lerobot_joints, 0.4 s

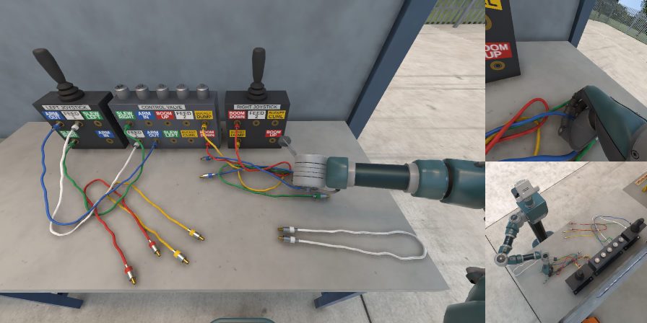R joints 90 54 -110 121 -140 84 -41, 525 -194 8, 24 19 -95, 56 -83 -2, 0, tips 19 37 106, 19 52 108, 6 45 63, -10 42 56, -22 42 51. Torso joints 658. Base. Head 0 47. Camera 133 -4 519, 68 0 -73, 0 -100 0
{"j1.pos": 89.8, "j2.pos": 53.7, "j3.pos": -110.0, "j4.pos": 121.0, "j5.pos": -139.6, "j6.pos": 84.1, "j7.pos": -41.1, "grip.pos": 0, "thumb_x.pos": 18.6, "thumb_y.pos": 36.6, "thumb_z.pos": 105.9, "index_x.pos": 19.5, "index_y.pos": 52.3, "index_z.pos": 107.7, "middle_x.pos": 6.3, "middle_y.pos": 44.9, "middle_z.pos": 62.6, "ring_x.pos": -9.7, "ring_y.pos": 42.4, "ring_z.pos": 56.1, "little_x.pos": -21.9, "little_y.pos": 41.9, "little_z.pos": 51.1, "t1.pos": 657.6, "forward.pos": 0.0, "left.pos": 0.0, "turn_left.pos": 0.0, "pan.pos": 0.0, "tilt.pos": 47.0}

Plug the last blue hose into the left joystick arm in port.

{"j1.pos": 93.9, "j2.pos": 59.5, "j3.pos": -110.4, "j4.pos": 122.9, "j5.pos": -137.2, "j6.pos": 83.7, "j7.pos": -44.4, "grip.pos": 0, "thumb_x.pos": 19.1, "thumb_y.pos": 50.7, "thumb_z.pos": 98.0, "index_x.pos": 21.8, "index_y.pos": 37.8, "index_z.pos": 98.6, "middle_x.pos": 6.3, "middle_y.pos": 44.7, "middle_z.pos": 63.2, "ring_x.pos": -10.7, "ring_y.pos": 43.3, "ring_z.pos": 56.1, "little_x.pos": -21.4, "little_y.pos": 41.4, "little_z.pos": 51.8, "t1.pos": 656.4, "forward.pos": -0.1, "left.pos": 0.0, "turn_left.pos": 0.0, "pan.pos": 0.0, "tilt.pos": 47.0}
